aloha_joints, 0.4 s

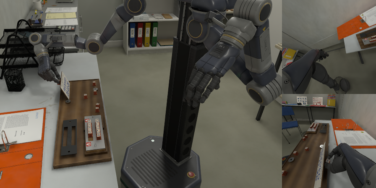R joints 41 48 -5 40 46 -112 -68, 453 -363 820, -42 36 -83, 66 75 0, 2, tips 14 36 124, 16 61 125, 7 44 68, -10 40 61, -21 39 55. L joints -87 -67 146 114 81 -112 3, 322 429 1112, 0 0 -100, -100 0 0, 96, tips 15 12 123, 21 -106 124, 4 -106 125, -13 -107 122, -28 -104 102. Torso joints 576. Base. Camera 810 773 1461, -53 -66 -54, -79 61 4
[-1.522, -1.161, 2.548, 1.991, 1.408, -1.956, 0.054, 1.00, 0.015, 0.012, 0.123, 0.021, -0.106, 0.124, 0.004, -0.106, 0.125, -0.013, -0.107, 0.122, -0.028, -0.104, 0.102, 0.719, 0.829, -0.087, 0.697, 0.806, -1.958, -1.180, 0.02, 0.014, 0.036, 0.124, 0.016, 0.061, 0.125, 0.007, 0.044, 0.068, -0.010, 0.040, 0.061, -0.021, 0.039, 0.055, 0.576, 0.000, 0.000, 0.000]

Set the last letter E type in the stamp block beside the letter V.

[-1.521, -1.158, 2.547, 1.993, 1.406, -1.955, 0.052, 1.00, 0.015, 0.012, 0.123, 0.021, -0.106, 0.124, 0.004, -0.106, 0.125, -0.013, -0.107, 0.122, -0.028, -0.104, 0.102, 0.763, 0.917, -0.352, 0.723, 1.053, -2.011, -1.107, 0.00, 0.016, 0.040, 0.123, 0.016, 0.057, 0.124, 0.007, 0.044, 0.067, -0.010, 0.041, 0.060, -0.021, 0.040, 0.054, 0.577, 0.000, 0.000, 0.000]
